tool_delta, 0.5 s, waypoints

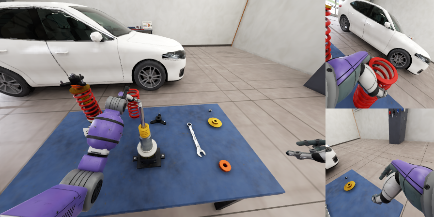R 424 316 179, -30 77 57, 88 0 47, 33, tips 15 13 124, 15 80 125, 6 43 74, -10 40 66. L -181 385 560, 50 55 67, 80 -1 -59, 71, tips 11 -8 123, 21 -101 125, 3 -86 125, -12 -94 121. Base. Camera 1266, 0 65 76, 100 0 0

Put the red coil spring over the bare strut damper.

R500500500t500500500i500500500m500500500r500500500 L588550422472500519485t508459492i500519503m502509498r499511500 B500500500
